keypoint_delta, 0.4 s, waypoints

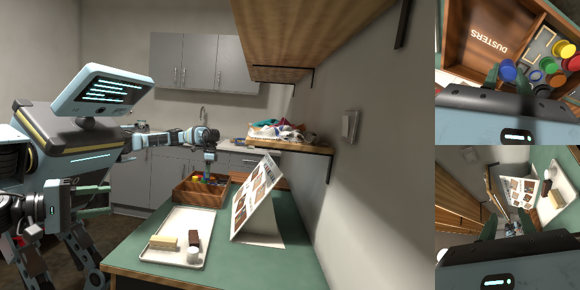R -256 247 558, 87 -1 50, 1 100 0, 44. L -24 346 1205, -1 100 0, -8 0 100, 35. Base. Camera 1259, 1 15 99, 100 -9 0

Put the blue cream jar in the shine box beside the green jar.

R500500500 L534511606498500490503501511
